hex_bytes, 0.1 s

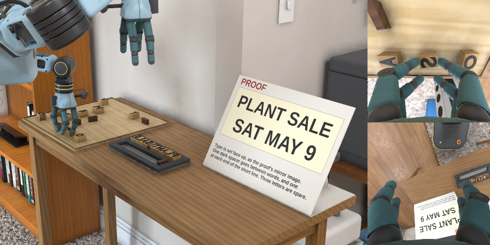R -112 310 1336, 0 100 0, -30 0 95, 112, tips 19 -66 131, 19 66 131, -19 66 131, -19 -66 131. L -413 700 1864, -5 100 -4, 64 0 -77, 30, tips 19 23 131, 19 -23 131, -19 -17 129, -19 18 129. Base. Camera 736, 0 34 94, 100 0 0

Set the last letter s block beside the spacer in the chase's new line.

800800800800800800000800800800800800800800800800800800800800800800800800800DD98007E67FA8008107FA8008117FB8007F07FB800800800
